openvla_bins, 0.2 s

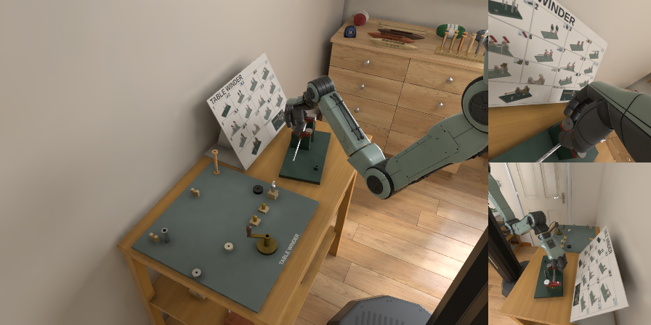R 191 -134 1445, 2 75 66, -30 -63 72, 35, tips 19 29 149, 31 83 150, 8 84 150, -13 49 79. Base. Camera 976, -2 -75 -66

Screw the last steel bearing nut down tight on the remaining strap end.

128 127 128 128 128 128 76 128 128 128 128 128 128 128 128 128 128 128 128 128 128 128
